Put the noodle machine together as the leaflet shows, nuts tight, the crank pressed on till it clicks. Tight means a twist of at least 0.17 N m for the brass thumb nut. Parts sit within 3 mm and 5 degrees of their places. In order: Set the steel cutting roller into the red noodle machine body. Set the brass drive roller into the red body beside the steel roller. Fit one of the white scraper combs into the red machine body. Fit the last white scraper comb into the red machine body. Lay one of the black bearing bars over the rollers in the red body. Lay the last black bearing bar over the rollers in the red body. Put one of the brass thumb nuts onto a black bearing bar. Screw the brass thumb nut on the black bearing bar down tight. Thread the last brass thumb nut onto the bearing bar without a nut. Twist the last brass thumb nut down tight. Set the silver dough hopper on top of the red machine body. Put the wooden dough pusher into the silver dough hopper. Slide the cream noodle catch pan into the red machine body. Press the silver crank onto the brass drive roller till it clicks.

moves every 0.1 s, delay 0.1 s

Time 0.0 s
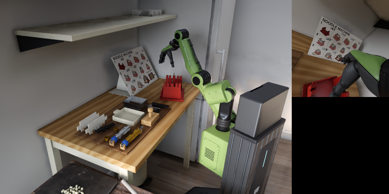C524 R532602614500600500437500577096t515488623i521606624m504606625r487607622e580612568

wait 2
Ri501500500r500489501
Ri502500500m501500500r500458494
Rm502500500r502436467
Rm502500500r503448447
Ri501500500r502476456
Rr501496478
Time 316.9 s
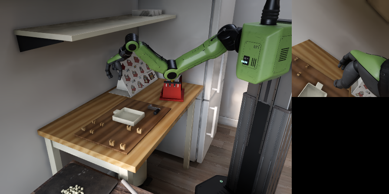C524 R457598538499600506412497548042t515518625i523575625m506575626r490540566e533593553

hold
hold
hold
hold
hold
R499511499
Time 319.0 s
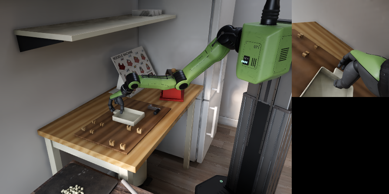C524 R457650539500600500412500547042t515518625i523575625m506575626r490540566e548610555

hold
Rt500506500i500496500m500495500
Rt500513500i500488500m500487500
R500500500t500513500
Rt500502499i500497500m500499499
Rt501511497i500497499m500496498r500500499
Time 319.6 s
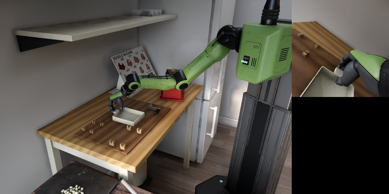C524 R457651539500600500412500547027t515526625i523568626m506567626r490540566e549610555

Rt502524491i499491497m499490495r500500497
Rt504535485i498484494m499483493
Rt504533486r500500497
Ri498483494m499482492r500500497
Rm499483493
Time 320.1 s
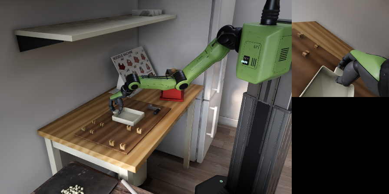C524 R457651539500600500412500547021t515530624i524566625m506566625r490541563e549610555

Rr500500497
hold
Rr500501497
R500499499
R500494499
R500487499501501500500r500501498
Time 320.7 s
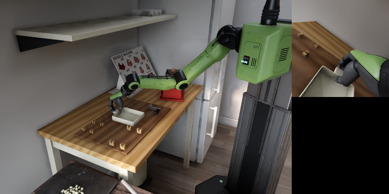C524 R457651539500600500412500547021t515530624i524566625m506566625r490541558e548610555

R498479501
R495474504502501500500
R490477512504500499500
R485485519505499498500
R486495519504499498500
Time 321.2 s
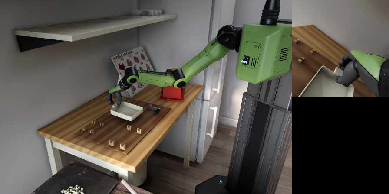C524 R455641542500600504412498548021t516530624i524566625m506565625r490542556e545606556

R490502513502499499500
R496503506
R499500502
hold
hold
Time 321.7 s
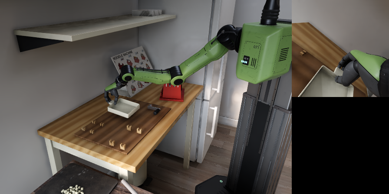C524 R450640548501600508412498547021t516530624i524566625m506565625r490542556e542603556

R500499499
Rt502533486r500501500
hold
hold
hold
hold
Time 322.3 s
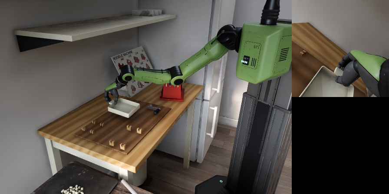C524 R450640548501600508412497547021t515530624i524566625m506565625r490543556e542603556

R500496499e499496499
R500490499e499490499
R500483500e499483499
R500478500e499479500
R500473500e499477500
R500472499e499477500
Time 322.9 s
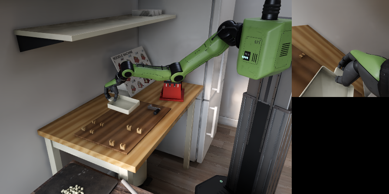C524 R450634548501600508412497547021t515530624i524566625m506565625r490543556e542597556

R500475499e499477499
R500477499e499478499
R500478499e500478500
R500477500e500478500
R501477500e500478500
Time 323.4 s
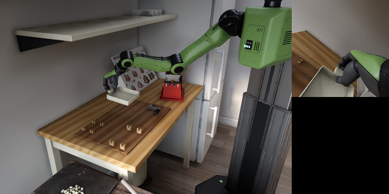C524 R450620548501600508412497547021t515530624i524566625m506565625r490543556e542585556

R501477500e500478500
R500477499e499478499
R500478499e499478499
R500478499e500478499
R500481499e500478499
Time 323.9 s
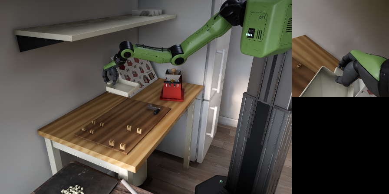C524 R450608548501600508412497547021t515530624i524566625m506565625r490543556e542572556

R500487500e500483499
R500494500
R500498499
hold
hold
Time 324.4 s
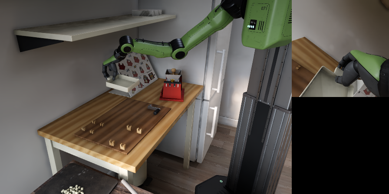C524 R450603548501600508412497547021t515530624i524566625m506565625r490543556e542566556

hold
B500500500
B507500501
B521500504
B536500502
B542499496
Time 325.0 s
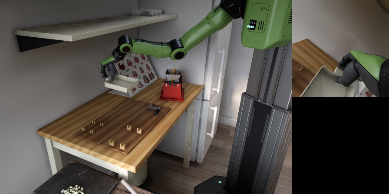C524 R448602542500600507411497545021t515530624i524565625m506565625r490543556e538566552

B536499495
B521499495
hold
hold
hold
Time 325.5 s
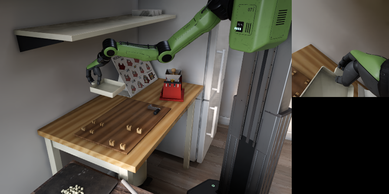C524 R433603534502600508411498545021t515530624i524566625m506565625r490543556e526566544

hold
hold
hold
hold
hold
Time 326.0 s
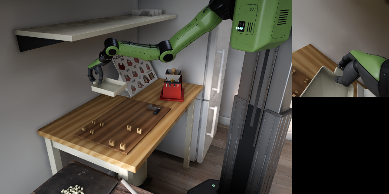C524 R434603534501600508411498545021t515530624i524566625m506565625r490543556e526566544

hold
R500501499 B500500500
R503506500498505499500
R509512502496510498500
R517520503494516497500
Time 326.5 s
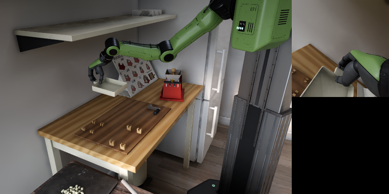C524 R435604534501600507412498547021t515530624i524566625m506565625r490543556e526566544

R522526504493522496500
R525529505493526496500
R526529505494527496500
R527529507495527497500
R528527508497528497500
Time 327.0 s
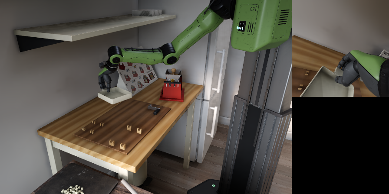C524 R447617537508599493437510577021t515530624i524566625m506565625r490543556e530570544

R529526510498529498500
R530525509500529498500
R531524510501528498500
R531521511503528499500
R532520512505528500500
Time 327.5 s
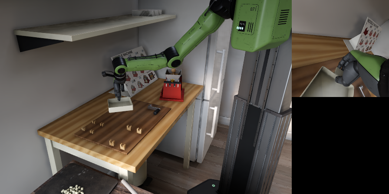C524 R462631542505599487485513598021t515530624i524566625m506565625r490543556e535574544

R532518512506527500500
R532516511507526500500
R529513510507523500500
R523510508506517500500
R515506505505512500500
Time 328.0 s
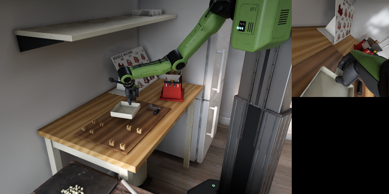C524 R479641549501600498533502594021t515530624i524565625m506565625r490543556e540578545

R507503502
R502501500
R500500499500500500500
hold
hold
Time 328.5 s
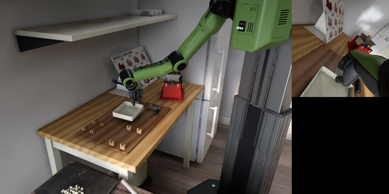C524 R483643551501600502543498590021t515530624i524565625m506565625r490543556e541579545

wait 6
R499500498
hold
hold
R500500499500500501500
R499501499
R498506500498497500500
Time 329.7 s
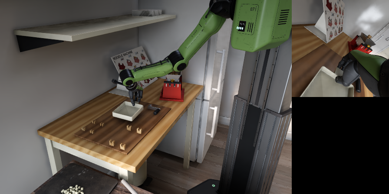C524 R483643551500600502543498590021t515530624i524565625m506565625r490543556e541579545

R497512499497495500500
R498514499497497500500
R499513499
R500510499499501500500
R500508499499501500500
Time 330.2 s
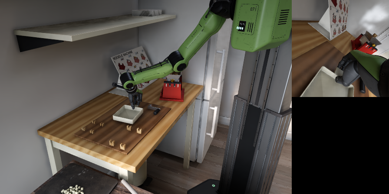C524 R482649551501600499539501592021t515530624i524565625m506565625r490543556e541579543

R499504499
Rt503532486i497483494m500483492
R500500499
hold
Rt502525491i498487496m499487495
Rt500509498i500496499m499496499
Rt500499500i500501500m500501500
Rt500498500i501502500m500502500
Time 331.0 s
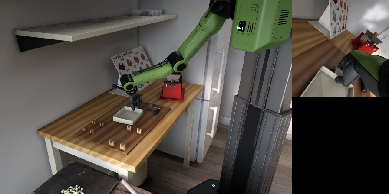C524 R482650550501600498540501592022t515529624i523566625m507566625r490543556e541579542

Rt500497500i500503500m500503500
Rt500497500i500504500m500504500
hold
Rt500496500i500501500m500501500r500498504
R500499500t500498500r500499505
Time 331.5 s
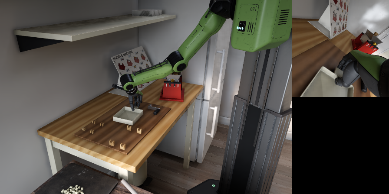C524 R482650550501600498540501592031t514525624i523570625m507570625r490543556e541579542

R500491500501500500500r500499505
R500482500502500500500r500499505
R498478504503498503500m500501500r500499505
R497479511503494506500r500499504
R497484528504486509500
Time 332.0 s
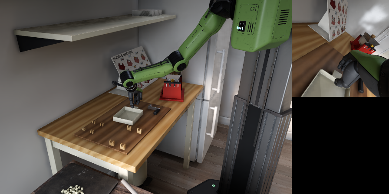C524 R482644551499600500539500592033t514523624i523570625m507570625r490541564e542579545

R496489543506478511500t501496500i501505500m500504500
R497495550507473510500m500504500
R497501549507470507500
R498504546507469503500t500498500
R499504542507468500500
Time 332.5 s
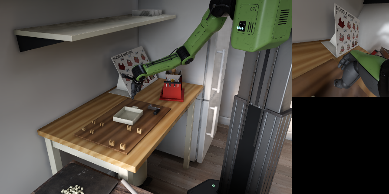C524 R479640572481598506500494600040t515519624i524575625m507575625r490541566e555575569

R501504537507468498500
R503503533507469497500
R505503530506469496500
R507503527506469494500
R509502524506469493500
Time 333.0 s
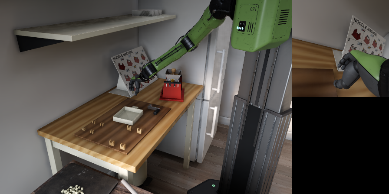C524 R479642592481598507444483581042t515518624i524575625m507575625r490541566e563561589

R511501521505469492500
R513500519505470492500
R515500517504470491500
R518499515503470490500
R520497513502470489500
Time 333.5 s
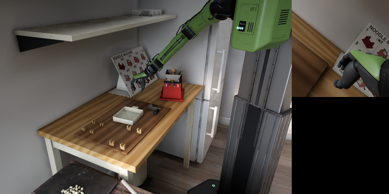C524 R486643603491599509407489536042t515518624i524575625m507575625r490541566e564545599

R522495511502470489500
R524495510501470488500
R525493508500472488500
R523492506499475489500
R518493504499481492500
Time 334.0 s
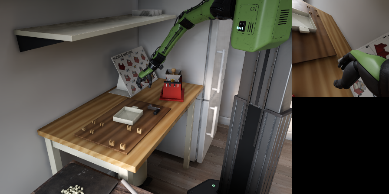C524 R498640610506599512402508482042t515518624i524575625m507575625r490541566e559531603

R513495503499488494500
R507497501499494497500
hold
hold
hold
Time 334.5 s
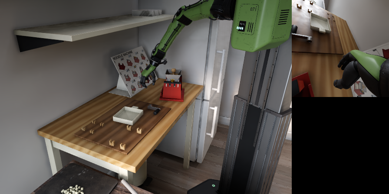C524 R504638612513598512409517462042t515518624i524575625m507575625r490541566e557527603

B500500504
B499500514
B498500530
R499499498 B498500545
B498500558
B497500566
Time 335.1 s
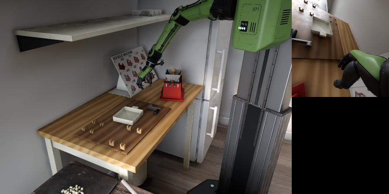C524 R496638602512598513412516455042t515518624i524575625m507575625r490541566e549527598

B496500571
R501499499 B496500572
B497500570
B497500565
B497500555
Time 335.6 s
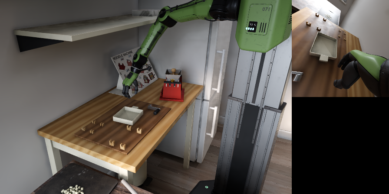C524 R475638567508598516426517434042t515518624i524575625m507575625r490541566e528526576

B498500542
R500500502 B499500528
B499500513
R501501502 B493500507
B482500512
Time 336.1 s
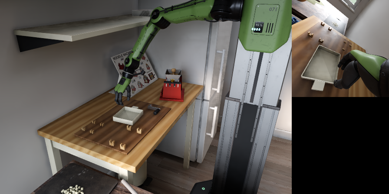C524 R468638546506598517436517425042t515518624i524575625m507575625r490541566e519526563

B468499524
R501499502 B455499535
R501499501 B446498541
R501499501 B440498545
B438497547
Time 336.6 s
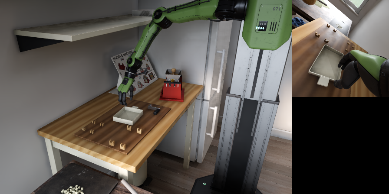C524 R473638547504598517443517419042t515518624i524575625m507575625r490541566e522527569

B439497546
B444498542
B452498534
B464499527
B477499517
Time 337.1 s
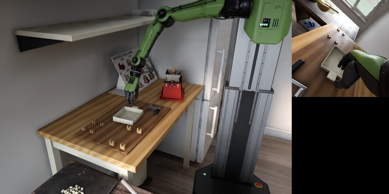C524 R481638550501598518457516411042t515518624i524575625m507575625r490541566e526526578

R499501498 B490499507
hold
R500500499
hold
hold
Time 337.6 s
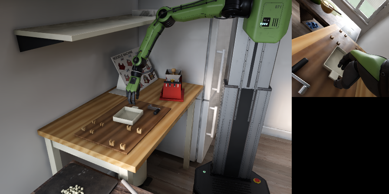C524 R483638550501598518460517410042t515518624i524575625m507575625r490541566e527527581

B500500500
hold
R500500499
hold
hold
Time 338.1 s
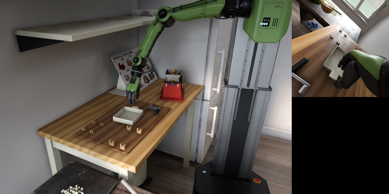C524 R483638550501598518460517410042t515518624i524575625m507575625r490541566e527527581

hold
hold
hold
hold
R500500501
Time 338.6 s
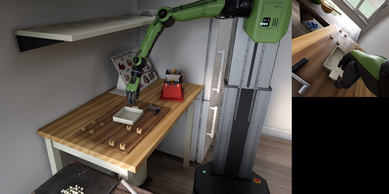C524 R483638550501598518460517410042t515518624i524575625m507575625r490541566e527527581

hold
hold
hold
R500504500499500502500
R500509501497499505500
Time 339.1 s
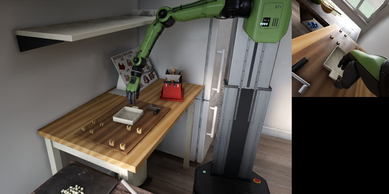C524 R483639551500598518460516410042t515518624i524575625m507575625r490541566e527527581

R500514502496499507500
R501516502496499507500
R501515501496500506500
R501514500496500505500
R501512499497499504500
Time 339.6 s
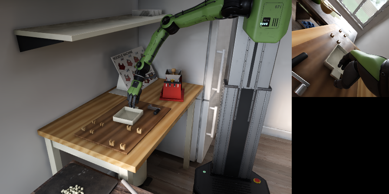C524 R482645551490599511460506409042t515518624i524575625m507575625r490541566e533537587

R501510500498499503500
R500508500498500503500
R501507500
hold
hold
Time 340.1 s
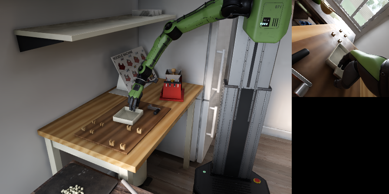C524 R483651551484599507460500408042t515518624i524575625m507575625r490541566e538545588

hold
Rt500509500i500493500m500492500
Rt500513500i500489500m500488500
Rt500512500i500489500m500488500
Rt500501499i499501500m500500499
Rt501511496i499499499m499497497r500500499
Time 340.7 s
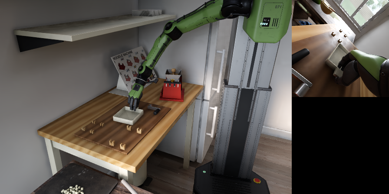C524 R483651551484599507460500408024t515527625i524566625m507566626r490541566e538545588

Rt503524491i498492497m499491495r500500497
Rt503531487i498486495m499486494
Rt503528489r500500497
Rt503529488i498484495m499483493r500500497
Rm499483494
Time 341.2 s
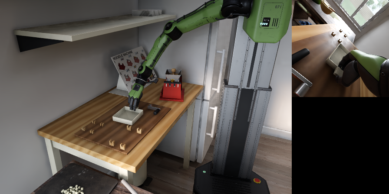C524 R483651551484599507460500408021t515531623i523567624m506567624r490541562e538545588

Rr500500497
Rm500484494r500501497
hold
R500497500
R499494500501499498500t502530488r500501498
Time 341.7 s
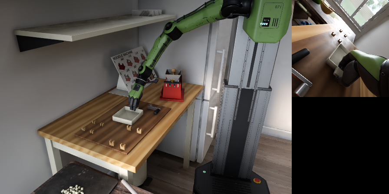C524 R483651551484599507460500408021t516530623i523566624m507566625r490542558e538545588

R499489499500498497500
R498484497499497495500
R499478487499494494500
R503473473498489493500
R510474460499486493500
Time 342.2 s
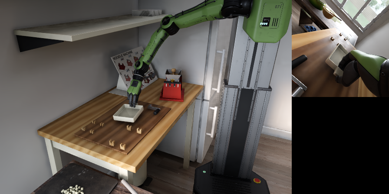C524 R482642547492600506467503406021t515531623i523567625m507566625r490542556e533538586

R518480455500485495500
R527487455500485497500
R533491457500486498500
R538493461500486499500
R541494465499486500500
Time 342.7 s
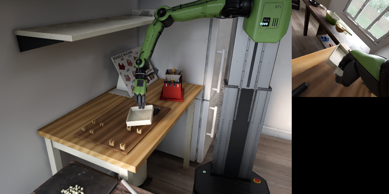C524 R496634524497600505494505400021t515531623i523567625m507566625r490542556e525526576

R545496469499487500500
R548496474499487501500
R550495478498486502500
R552494482497486502500
R553493486496487503500
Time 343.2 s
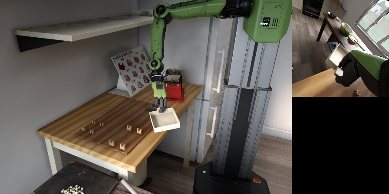C524 R521632510494600502519503402021t515531623i523567625m507566625r490542556e522522571

R554493489494488504500
R552493492492489504500
R549493496491490505500
R542495499490493505500
R533499500490496505500
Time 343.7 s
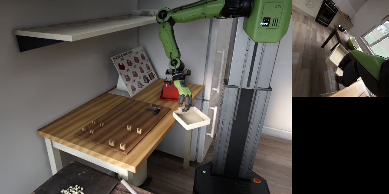C524 R548628506486598488539494408021t515531623i523567625m507567625r490542556e527528580

R525502500491498505500
R520505500492499505500
R517507501493501504500
R515509501494502503500
R515511502494503503500
